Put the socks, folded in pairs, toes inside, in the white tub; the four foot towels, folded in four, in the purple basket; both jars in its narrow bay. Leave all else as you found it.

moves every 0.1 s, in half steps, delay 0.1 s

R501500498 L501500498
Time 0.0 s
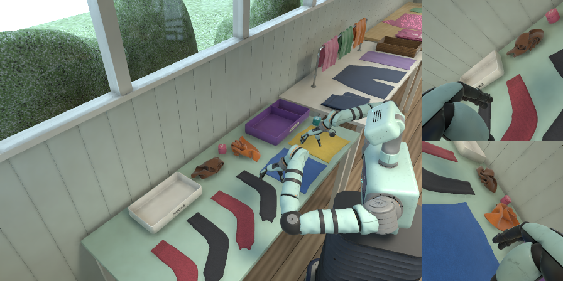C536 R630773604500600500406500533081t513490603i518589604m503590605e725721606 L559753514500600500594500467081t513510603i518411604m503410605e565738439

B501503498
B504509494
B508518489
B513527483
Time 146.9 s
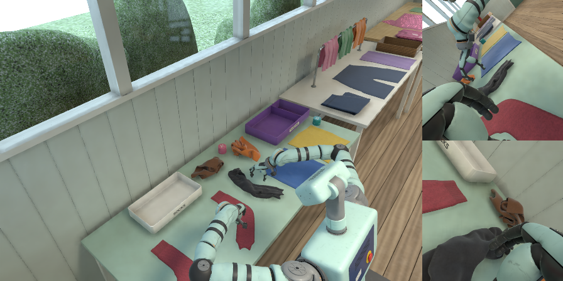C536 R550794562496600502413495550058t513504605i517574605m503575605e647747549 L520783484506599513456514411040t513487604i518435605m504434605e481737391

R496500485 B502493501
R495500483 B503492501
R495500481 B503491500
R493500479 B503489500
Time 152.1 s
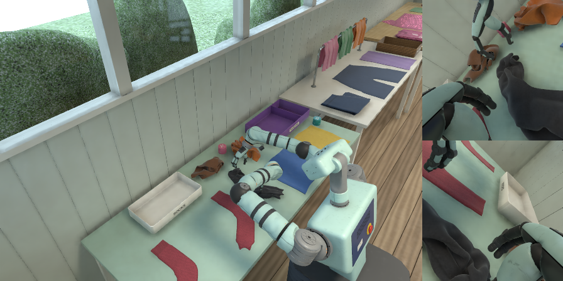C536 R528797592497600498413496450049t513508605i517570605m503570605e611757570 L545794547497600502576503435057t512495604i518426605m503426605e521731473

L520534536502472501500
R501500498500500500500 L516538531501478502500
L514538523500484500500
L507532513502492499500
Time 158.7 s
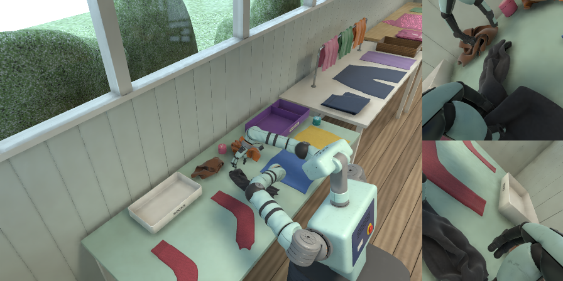C536 R528797592497600498414497449049t513508605i517570605m503570605e610757570 L548812558496600502589504455005t514466602i517449605m504448604e536745485

R512496507499502502500 L502494499500500500500
R533486522498506507500 L498472501501502504500
R545482532494508510500 L493454504504504507500m500505498e497466497
R550482532494508510500 L489446507504504507500
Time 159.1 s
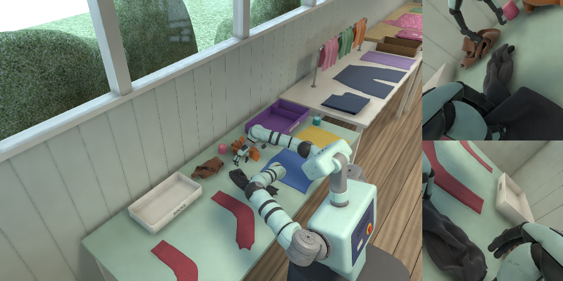C536 R532795596494600497413493452049t513508605i517570605m503570605e614758572 L548808558494600503589506454005t514466602i518449605m504448604e536743485

R549484531494508510500 L487446507504504507500i499511496
R549490529495510512500 L486448508504506509500
R549494529493510512500 L484448510506506509500
R551494528493508514500e557508512 L483444513507506511500
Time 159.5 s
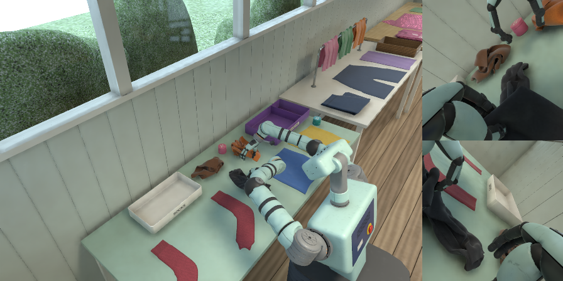C536 R543792603485599494410484459049t513508605i517570605m503570605e627759576 L544796561488599506586513451005t514466602i517449605m503449604e535735483

R552496526494508516500 L479444514507506511500
R554496525494510516500 L477444516507508511500
R556496523494510516500 L476444519507508513500
R553498521493510514500 L472444520509508512500
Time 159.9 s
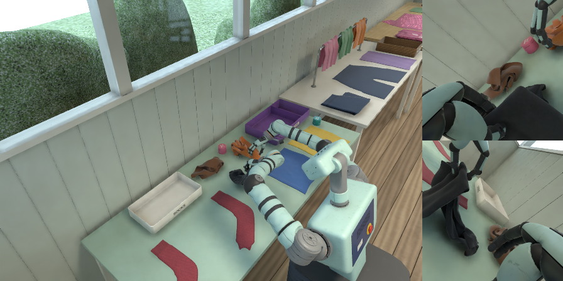C536 R554790609472596491410471467049t513508605i517570605m503570605e641762579 L539784565481597512582523447005t515466602i517449605m503449604e534730482

R549500520493508514500 L472444520509508512500
R544500519495506514500 L475448517507508513500
R539500517497506511500 L477448516507508511500
R537500515496506509500 L477448514508508508500e498478492
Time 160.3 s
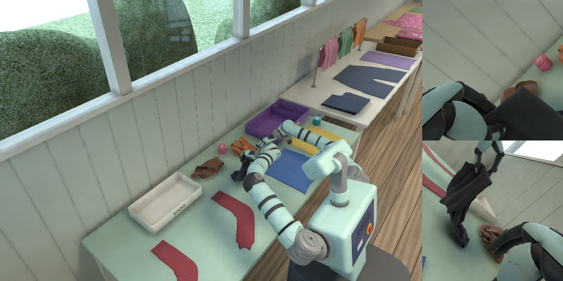C536 R565790614462592489412460473049t513508605i517570605m503570605e652765578 L533771570473594519576533444004t515466602i517449605m503449604e533726480

R534502512496504509500e518522491 L478450512508506508500
R532502512498504509500e512530491 L480452511506506509500
R530504511498504507500e511524493 L481454513506506509500
R528504511498504507500e511518493 L483454513508506506500
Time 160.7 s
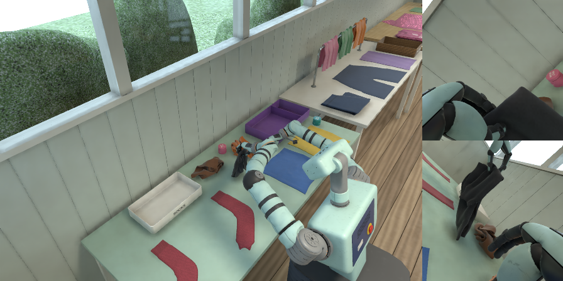C536 R572790618455589489414454478049t513508605i517570605m503570605e658769577 L528760574468591525571541442004t515466602i517448605m503449604e533722479

R525504510e507516494 L484454510508506506500i500511496
R520504507499502504500e503514495 L484454510506504507500
R516504504e501510498 L487466507503504505500
L494486502
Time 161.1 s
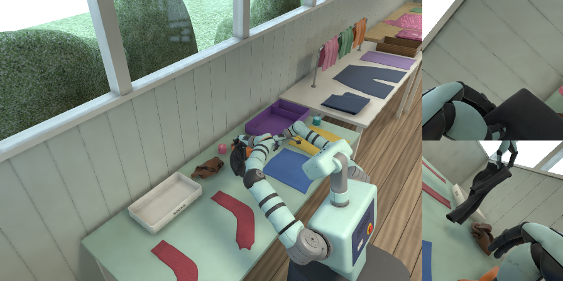C536 R577791620451587488416450480049t513508605i517570605m503570605e660773575 L525750577465589530566546441004t515466602i518449605m503449604e533719478

hold
L499500496502500499500
hold
hold
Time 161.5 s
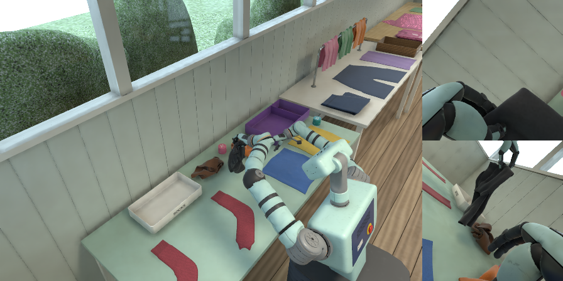C536 R577791620451587488416450480049t513508605i517570605m503570605e660773575 L524749577465588531566547441004t515466602i518449605m503449604e533718478

hold
hold
hold
hold
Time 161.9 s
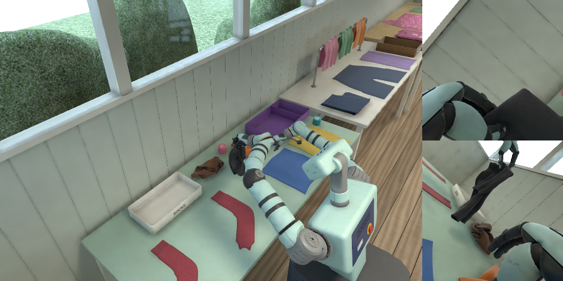C536 R577791620451587488416450480049t513508605i517570605m503570605e660773575 L524749577465588531566547441004t515466602i518449605m503449604e533719478

hold
hold
hold
hold
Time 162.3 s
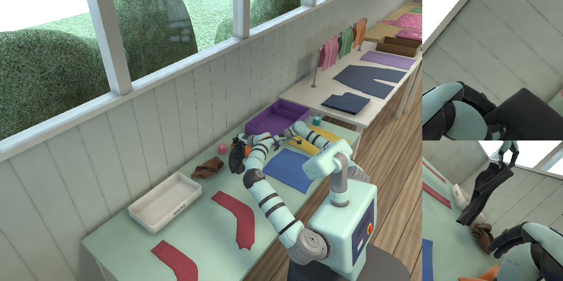C536 R577791620451587488416450480049t513508605i517570605m503570605e660773575 L524749577465588531566547441004t515466602i518449605m503449604e533719478

hold
hold
hold
hold
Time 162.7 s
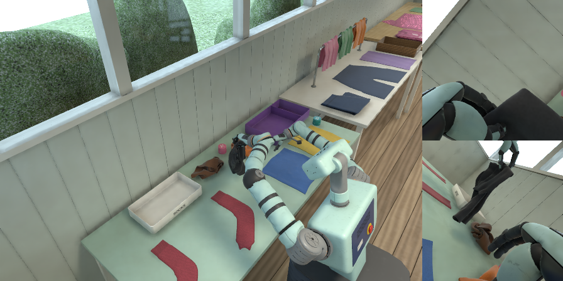C536 R577791620451587488416450480049t513508605i517570605m503570605e660773575 L524749577465588531566547441004t515466602i518449605m503449604e533719478

hold
hold
hold
hold
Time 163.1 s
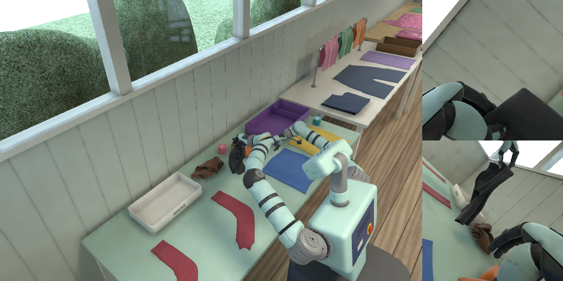C536 R577791620451587488416450480049t513508605i517570605m503570605e660773575 L524749577465588531566547441004t515466602i518449605m503449604e533719478

hold
hold
hold
hold
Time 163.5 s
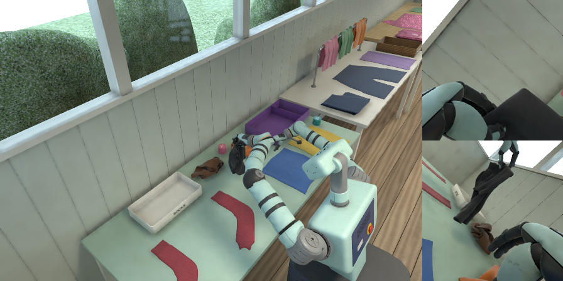C536 R577791620451587488416450480049t513508605i517570605m503570605e660773575 L524749577465588531566547441004t515466602i518449605m503449604e533719478

hold
hold
hold
hold
